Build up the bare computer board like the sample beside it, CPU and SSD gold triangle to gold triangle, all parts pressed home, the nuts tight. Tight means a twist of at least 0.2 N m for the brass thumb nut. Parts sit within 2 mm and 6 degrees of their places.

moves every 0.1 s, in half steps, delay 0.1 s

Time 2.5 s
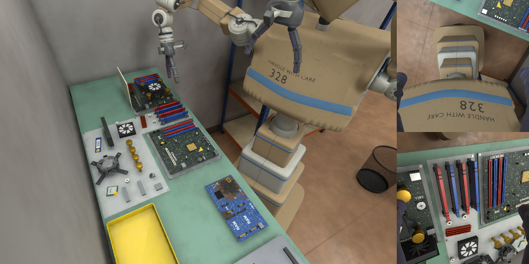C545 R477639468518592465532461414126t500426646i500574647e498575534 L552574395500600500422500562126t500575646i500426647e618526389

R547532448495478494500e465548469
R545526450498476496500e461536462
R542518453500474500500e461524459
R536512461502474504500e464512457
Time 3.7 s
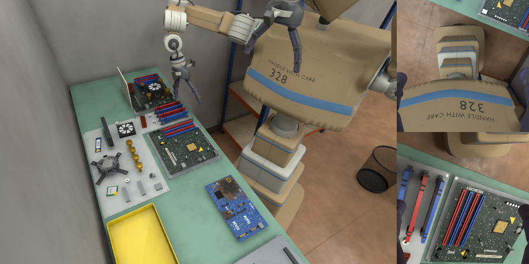C545 R492650449522596485572473436126t500426646i500574647e481580512 L552574395500600500422500562126t500575646i500426647e618525389

R485486515511492517500e499464484
R484486517511494517500e501466488
R484486517509496515500e505466490
R484488517507496513500e506470495
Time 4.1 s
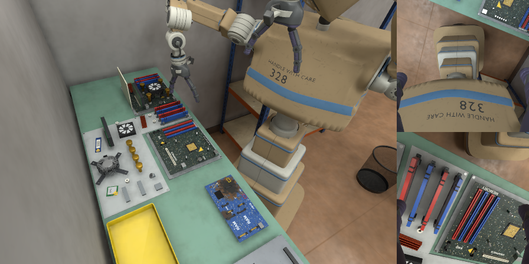C545 R488648452511599493579487440126t500426646i500574647e481573509 L552574395500600500422500562126t500575646i500426647e618525389

R487488515507498513500e505476494
R489488513507498511500e503482494
R493490511505500506500e504482496
R495492508504500504500
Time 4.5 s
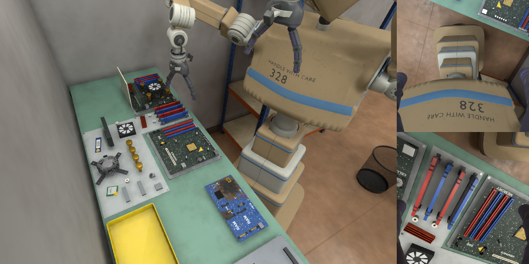C545 R484646456502600498581497441126t500426646i500574647e482568508 L552574395500600500422500562126t500575646i500426647e618526389

R500494504
R502496502
R502496500500500502500
hold
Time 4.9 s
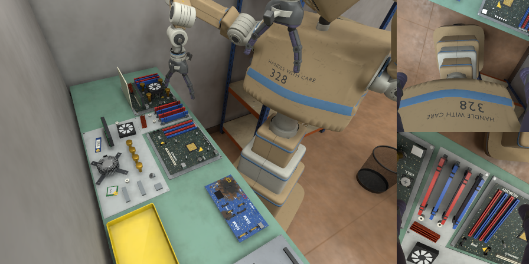C545 R483645457501600500581500441126t500426646i500574647e482566508 L552574395500600500422500562126t500575646i500426647e618526389

R504496500
hold
Le501498506
Le507496515
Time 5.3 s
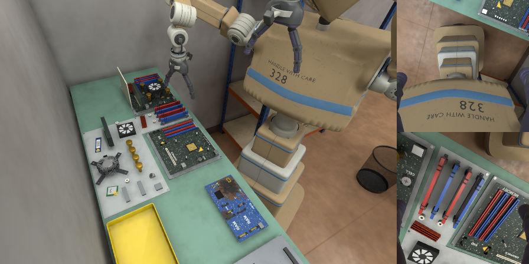C545 R483645457500600500581500441126t500426646i500574647e482566508 L552574395500600500422500562126t500575646i500426647e618526389

hold
Le503498514
hold
Le498500518
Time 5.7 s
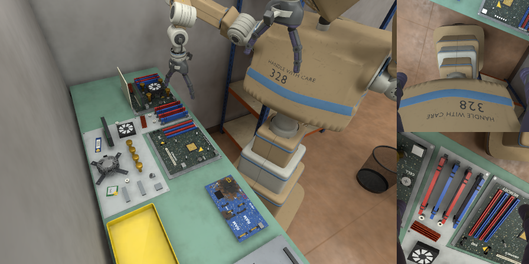C545 R483645457500600500581500441126t500426646i500574647e482566508 L552574395500600500422500562126t500575646i500426647e620524392

R502498500t500509500i500491500
R498500498500502500500t500512500i500488500 L506498501
R496500498t500511500i500489500 L506498499
R496500496500502500500t500508499i500490499 L508500497
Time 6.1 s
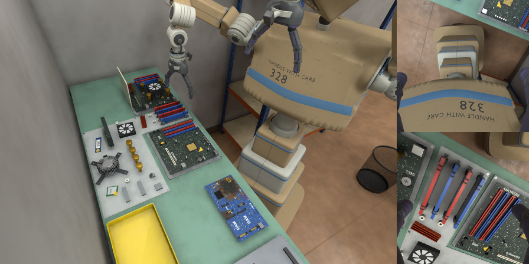C545 R483645457500600500580500440112t500436646i500564647e482566508 L552574395500600500422500562126t500575646i500426647e620524394

R496502496500504500500t500506500i500489500 L510500495
R496502496t500505500i500489500 L513502493
R496500496500502500500t500506500i500488500 L515502493
R496500498500502502500t500507500i500489500 L517504491
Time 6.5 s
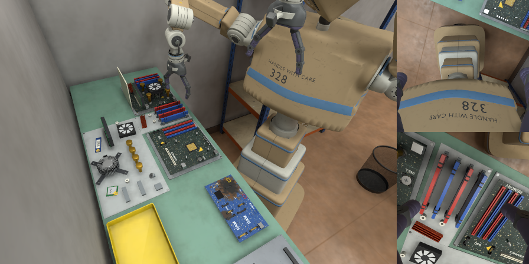C545 R481646456500600500579500439092t500443646i500551647e482566507 L554575394500600500422500562126t500575646i500426647e622523394

R494502497500504502500t500508500i500489500 L517504489
R492504495500506500500t500508500i500488500 L519504488
R491506493500506500500t500508500i500488500 L519504488
R487508491500508500500t500508500i500488500 L519506488e504498502
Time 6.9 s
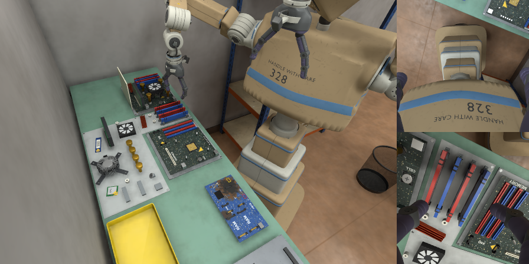C545 R479648455500600500577500436068t500453646i500538647e481566506 L557576391500600500422500562126t500575646i500426647e625522393

R485508489500508500500t500508500i500488500 L521506486e500500504
R483510490500508502500t500511500i500487500 L525506486e502500498
R485510491498508502500t500512500i500494500 L525508484e505498492
R485508491498508500500t500512500i500494500 L528508482e509498489
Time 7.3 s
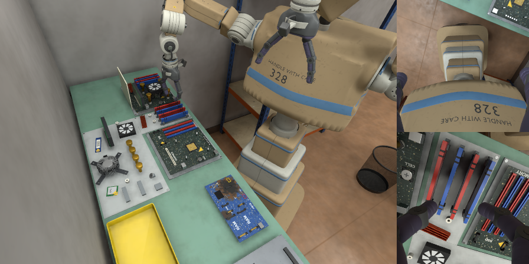C545 R475650452500600500573500432042t500465646i500523647e480565503 L561578388500600500422500562126t500575646i500426647e627521392

R485508489500508500500t500512500 L528508482
R485510489500508502500t500508498i500486496 L528508482
R483510490500510502500t500503500i500499500 L528508482
R483508490500510500500t500509498i500488496e493508487 L528508482
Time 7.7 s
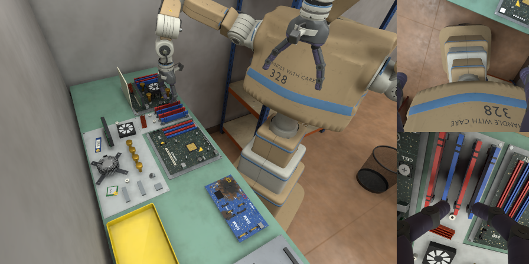C545 R471653450500600500569500427021t500478645i500515645e479566500 L566580384500600500422500562126t500575646i500426647e631519389

R485510491500508500500t500502501i500505502e491514483 L528508482
R485510489500508502500i500505501e493508483 L528510480
R485510489500508502500 L528508480
R485510491500508500500 L528508480
